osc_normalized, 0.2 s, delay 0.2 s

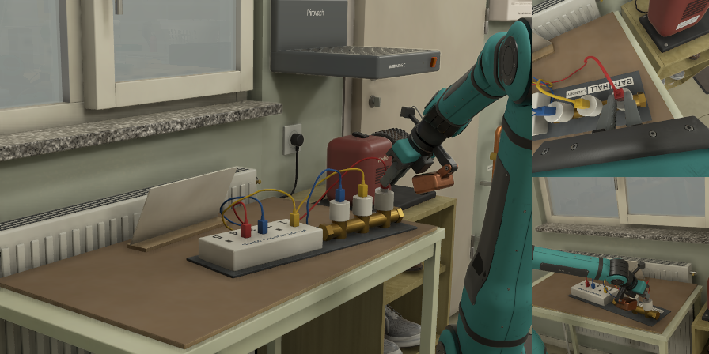R 372 -309 124, 64 -21 -74, -31 -95 0, 14. Base. Camera -311 1401 512, 49 -84 -21, -86 -51 1

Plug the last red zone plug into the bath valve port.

[0.002, -0.001, -0.010, 0.000, 0.000, 0.000, 1.00, 0.000, 0.000, 0.000]
